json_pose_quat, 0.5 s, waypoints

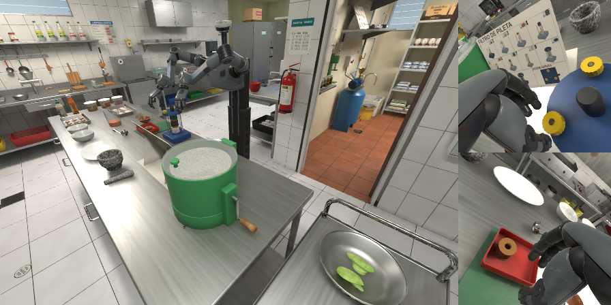R 569 -292 195, -1 0 -100, 99 -17 -1, 40, tips 17 19 123, 26 75 125, 6 75 124, -13 40 66. L 553 56 236, 0 -1 -100, -80 -60 0, 38, tips 17 -18 124, 26 -73 125, 6 -73 125, -13 -40 66. Base. Camera 1231 1226 656, -60 -62 -51, -71 71 -3
{"right": {"position": [0.569, -0.292, 0.195], "rotation": [0.003, -0.765, -0.644, 0.002], "gripper": 0.040, "thumb": [0.017, 0.019, 0.123], "index": [0.026, 0.075, 0.125], "middle": [0.006, 0.075, 0.124], "ring": [-0.013, 0.040, 0.066]}, "left": {"position": [0.553, 0.056, 0.236], "rotation": [0.002, 0.894, -0.448, 0.003], "gripper": 0.038, "thumb": [0.017, -0.018, 0.124], "index": [0.026, -0.073, 0.125], "middle": [0.006, -0.073, 0.125], "ring": [-0.013, -0.040, 0.066]}, "base": [0.000, 0.000, 0.000]}

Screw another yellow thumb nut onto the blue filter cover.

{"right": {"position": [0.570, -0.291, 0.195], "thumb": [0.017, 0.018, 0.123]}, "left": {"position": [0.553, 0.030, 0.236], "rotation": [0.003, 0.894, -0.447, 0.001], "gripper": 0.036, "thumb": [0.017, -0.020, 0.124], "index": [0.026, -0.072, 0.125]}, "base": [0.000, 0.000, 0.002]}
